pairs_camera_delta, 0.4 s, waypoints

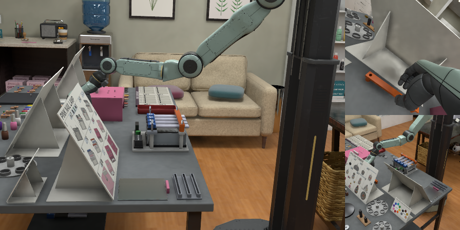R -400 14 1751, -7 96 27, -99 -4 -11, 27, tips 20 33 149, 30 79 150, 8 79 150, -13 48 79. Base. Camera 577, 4 -96 -27

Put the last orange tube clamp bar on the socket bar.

position x=-3 y=+34 z=+0 rotation rx=-0.1 ry=-0.1 rz=+0.3 thumb thumb_x=+0 thumb_y=+0 thumb_z=+0 ring ring_x=+0 ring_y=+0 ring_z=+0 | base forward=+0 left=+0 turn_left=+0.0
